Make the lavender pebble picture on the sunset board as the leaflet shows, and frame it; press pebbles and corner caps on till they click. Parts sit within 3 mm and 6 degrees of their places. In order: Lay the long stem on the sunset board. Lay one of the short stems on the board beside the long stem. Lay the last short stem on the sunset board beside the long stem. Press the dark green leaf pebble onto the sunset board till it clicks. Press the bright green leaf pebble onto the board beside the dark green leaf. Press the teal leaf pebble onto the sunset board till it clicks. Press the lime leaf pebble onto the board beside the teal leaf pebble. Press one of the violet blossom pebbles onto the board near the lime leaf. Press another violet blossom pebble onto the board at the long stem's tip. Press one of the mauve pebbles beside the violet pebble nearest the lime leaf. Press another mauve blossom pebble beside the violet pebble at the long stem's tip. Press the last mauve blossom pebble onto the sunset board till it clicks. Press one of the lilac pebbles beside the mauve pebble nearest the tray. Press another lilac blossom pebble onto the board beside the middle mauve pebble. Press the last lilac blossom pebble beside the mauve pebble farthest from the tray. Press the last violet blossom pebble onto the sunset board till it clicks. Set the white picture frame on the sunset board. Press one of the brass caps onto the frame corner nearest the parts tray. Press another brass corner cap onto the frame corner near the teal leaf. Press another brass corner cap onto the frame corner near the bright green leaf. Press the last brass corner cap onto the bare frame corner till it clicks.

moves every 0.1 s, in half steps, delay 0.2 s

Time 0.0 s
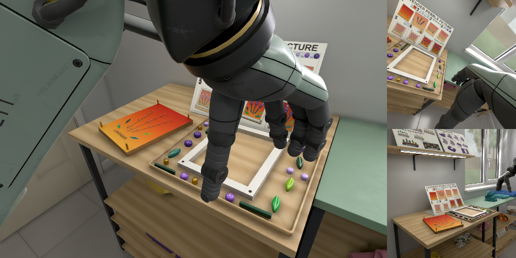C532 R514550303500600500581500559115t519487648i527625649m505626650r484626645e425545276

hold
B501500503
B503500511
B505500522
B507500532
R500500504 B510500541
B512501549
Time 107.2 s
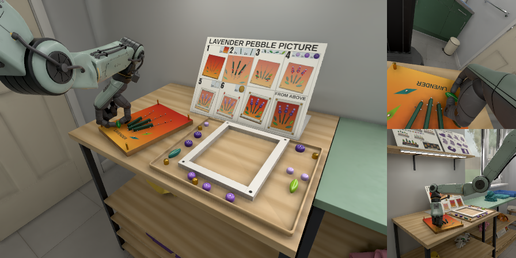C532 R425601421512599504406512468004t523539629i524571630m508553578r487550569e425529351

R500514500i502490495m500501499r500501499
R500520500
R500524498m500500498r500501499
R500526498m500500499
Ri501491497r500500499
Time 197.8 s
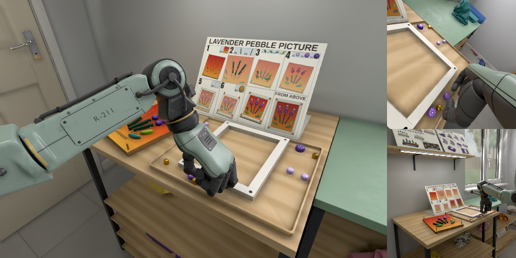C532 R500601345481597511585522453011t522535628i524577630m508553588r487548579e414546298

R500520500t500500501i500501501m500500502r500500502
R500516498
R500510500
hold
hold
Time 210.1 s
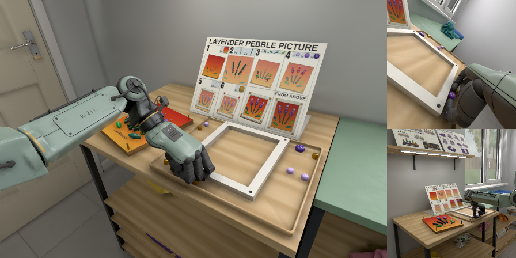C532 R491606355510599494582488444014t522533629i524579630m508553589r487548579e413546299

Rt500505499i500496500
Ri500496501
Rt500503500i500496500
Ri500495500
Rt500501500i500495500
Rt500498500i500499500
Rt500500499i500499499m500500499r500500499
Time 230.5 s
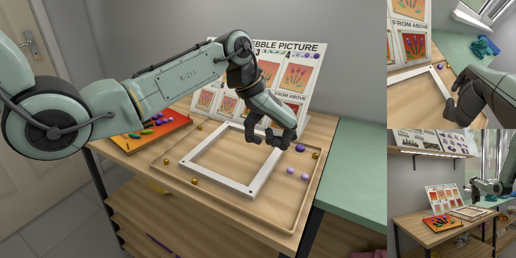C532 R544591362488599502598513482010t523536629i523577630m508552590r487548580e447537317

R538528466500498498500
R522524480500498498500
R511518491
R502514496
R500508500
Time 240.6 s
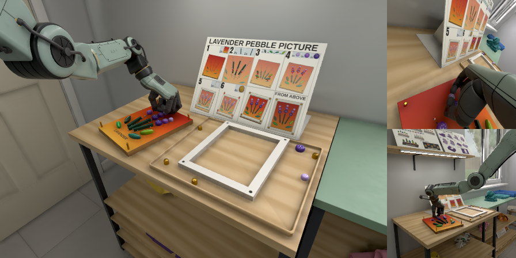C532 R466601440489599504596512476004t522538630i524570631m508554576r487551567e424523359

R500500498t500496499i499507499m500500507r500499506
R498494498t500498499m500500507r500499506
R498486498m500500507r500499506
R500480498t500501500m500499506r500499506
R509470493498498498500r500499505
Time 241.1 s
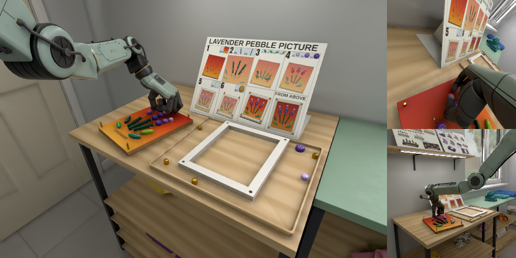C532 R466601440489599503596512476011t522535629i523576630m508553583r487550573e424524358

R518464484498494498500m500500502
R534468467500490498500m500500501
R552476451500486498500
R565484437498482496500m500500501
R574490430498480496500
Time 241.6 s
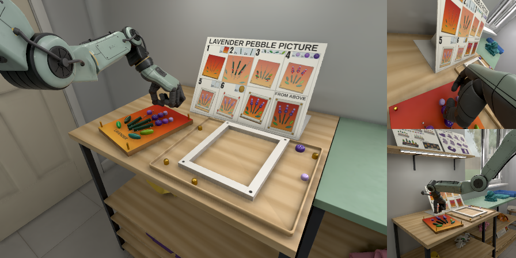C532 R470593436490599503598510480010t522536629i523577630m508552589r487549580e425528352

R576494428498478496500
R576494428500478496500
R576494428500478496500
R576494428501478494500
R574496428501480494500
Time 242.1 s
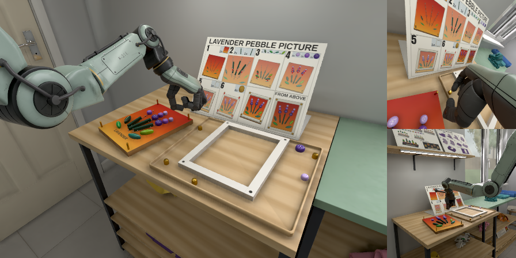C532 R492589415493600501600507502010t522536629i523577630m508552590r487549580e429538331

R574498428501480494500
R576498428500480496500
R574500428500480496500
R574502428501478494500
R574502428501478494500
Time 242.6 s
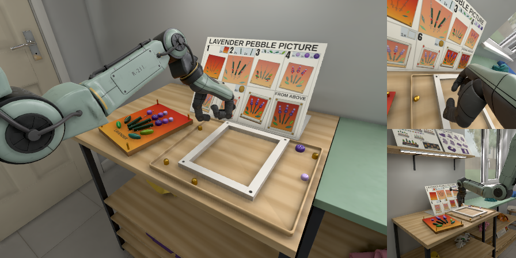C532 R514588394496600500597503523010t522536629i523577630m508552590r487549580e432542318

R576502428500480496500
R576504428500480496500
R576506428500480498500
R576506428500480498500
R576506428500478498500
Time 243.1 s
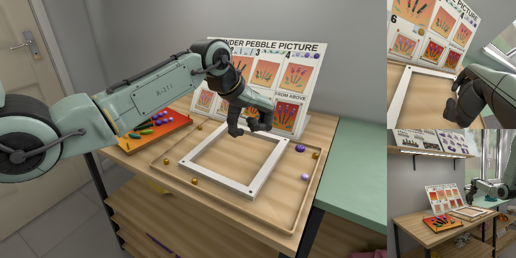C532 R535589374500600500590500543010t522536629i523577630m508552590r487549580e438541311

R574508430500478500500
R570514431500480500500
R565518437500482498500
R552522451500486498500
R536524466500490500500
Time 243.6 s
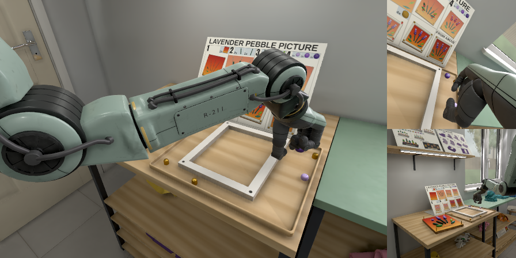C532 R556593354500600501580500560010t522536629i523577630m508552590r487549580e454536307

R521524478
R511518489498498498500
R504514496
R502508498
hold
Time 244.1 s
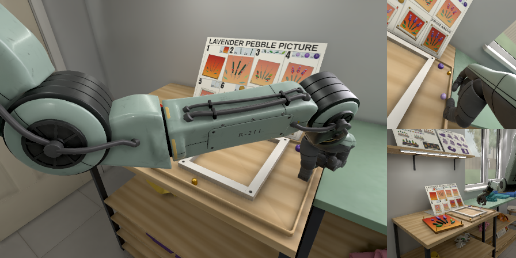C532 R563599347500600500575500566010t522536629i523577630m508552590r487549580e460533305

R500502500
hold
hold
hold
R493502509
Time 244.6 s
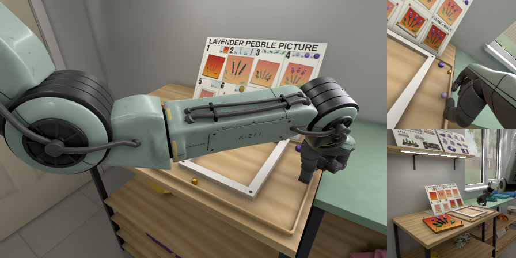C532 R563599347500600500575500566010t522536629i523577630m508552590r487549580e460533305

R490506519
R490510517
R495514510
R498520504
R498522502
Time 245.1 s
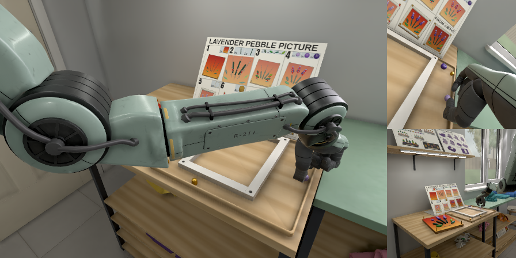C532 R562602350500600500575500566010t522536629i523577630m508552590r487549580e459534307

R500516500
R500510500
hold
hold
hold
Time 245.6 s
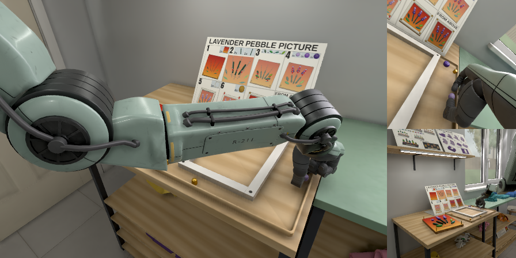C532 R562606350500600500575500566010t522536629i523577630m508552590r487549580e460533307

Rt500501500i500499500
Rt500504500i500495500
hold
Rt500503500i501495500
Rt500502500i501495500
Ri501495500
Rt500497500i500499500
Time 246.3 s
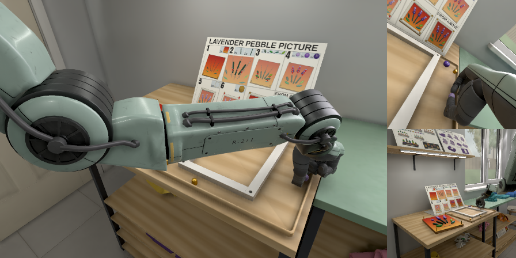C532 R562606350500600500575500566003t522540629i524571631m508552590r487549580e460533307

Rt500500498i500498498m500500498r500500499
Rt500502498i500498498m500499496r500500496
R500498500t500504499i500496499
R500492500m500500496r500500496
R500486500m500500496r500500497
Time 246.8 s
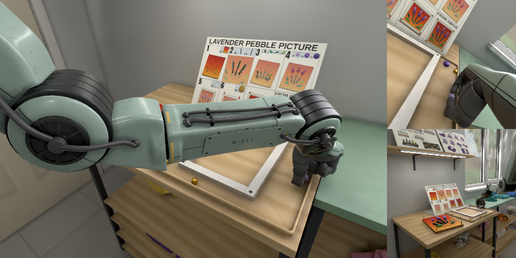C532 R562606350500600500575500566004t522538628i524570630m508552587r487549577e460533307

R500480500t501504498i501496498m500500496r500500497
R498472502m500500496r500501497
R495466506500502500500
R484460514m500501497r500501497
R471458525500504500500
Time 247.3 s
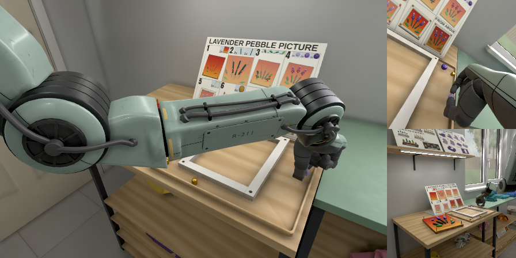C532 R561599351500600500576499565003t523538629i525569631m508552580r487550572e458534307

R455466541500508500500
R438478554500512502500
R426486566500514502500
R420490572500514500500
R418492573500514500500
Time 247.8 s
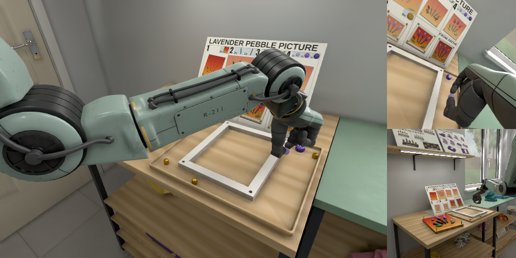C532 R547591363500600501581499558004t523538629i525569631m508553578r487550569e446539309

R417494575500514500500
R420494574500514502500
R418496573500516502500
R418496573500516500500
R416498573500514500500
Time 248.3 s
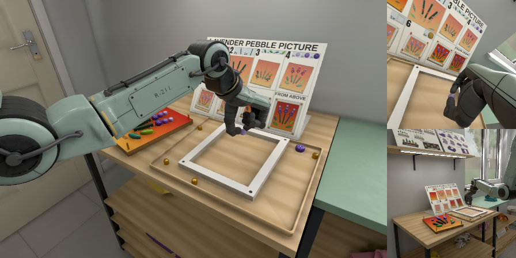C532 R524589384501600500589499545004t523538629i525569631m508553578r487550569e432543313

R418498573502514502500
R419500576502514502500
R419502576500514502500
R418502573500514502500
R418504573500514500500
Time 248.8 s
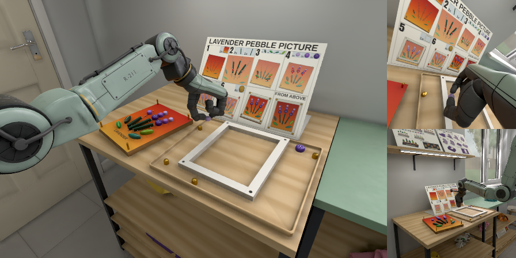C532 R501588405501600500595499532004t523538629i525569631m508553578r487550569e427542319

R420502574500514500500
R418504573500516502500
R418506573500516502500
R418508573500514502500
R420508574500514502500
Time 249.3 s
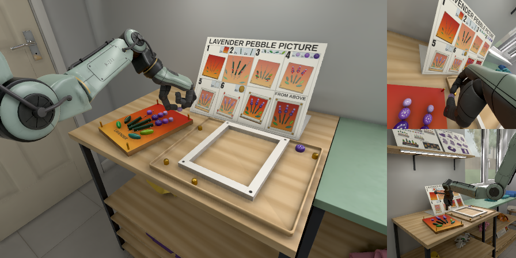C532 R478590426501600500599499517004t523538629i525569631m508553578r487550569e423538334

R424508568500512500500
R431508561502512500500
R442510550502510502500
R457510540500508502500
R473510525
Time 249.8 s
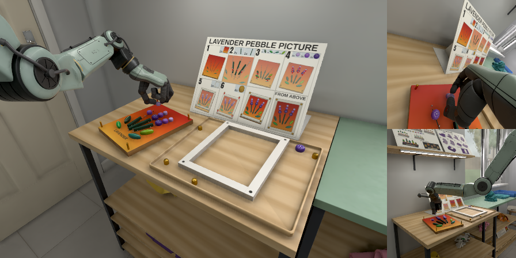C532 R458593444501600500600499505004t523538629i525569631m508553578r487550569e417529352

R482510514500502500500
R491508507
R495504506
R498504502502500502500
hold
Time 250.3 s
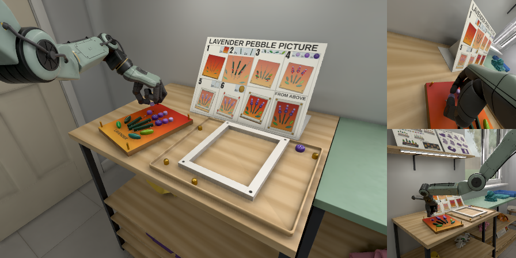C532 R453595448501600500600499502004t523538629i525569631m508553578r487550569e416525358

hold
hold
hold
R500506498
R500512496
R502518496498500500500
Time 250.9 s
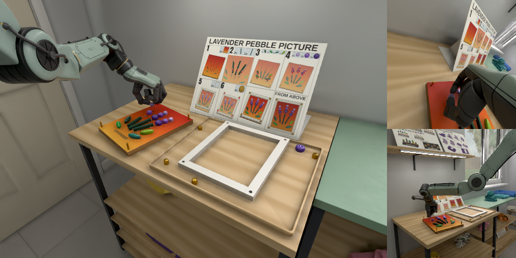C532 R453595448500600501600500502004t523538629i525569631m508553578r487550569e416525358

R502520498t500504499i501495497m500501500r500501500
R500518500
R500514502
hold
hold
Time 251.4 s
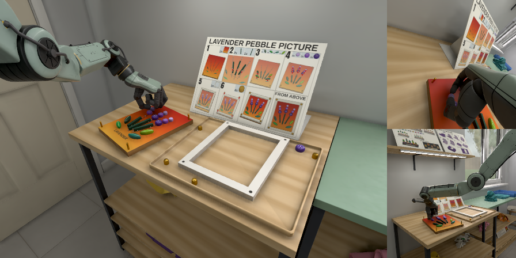C532 R453601447500600499600500502004t522538629i525569630m508554578r487551569e416524359

hold
R498504498t500507497i501494497
R498510500t500511495i501491495
R500516500i502490495m500500499r500500499
R500520498i502489494m500500498
R500524496t502511496r500501498
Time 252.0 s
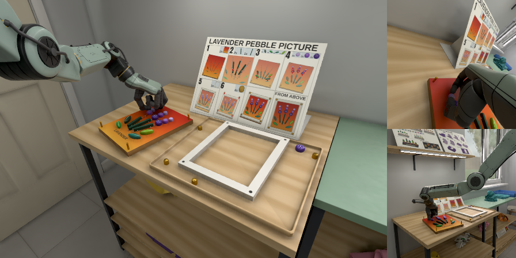C532 R453602448500600500600500502004t521538629i524569630m508554578r487551569e416523360

R498528498
Rt503512496i502490496
R498522496
R498512498498500500500
R498502498
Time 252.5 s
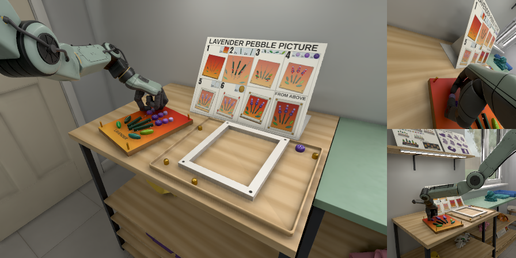C532 R453602448500600501600500502005t520538628i525569629m508554576r487552567e416522361

R498496498
R500494498
R500494498
hold
hold
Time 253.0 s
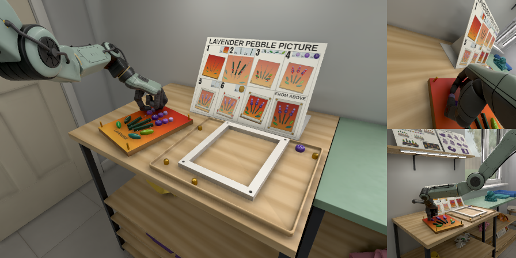C532 R453602448500600500600500502004t522539629i525569631m508554576r487552567e416524360

hold
hold
R500498498t500506497i500495497
R500500498t499500500i500500499
Rt500499500i500501500
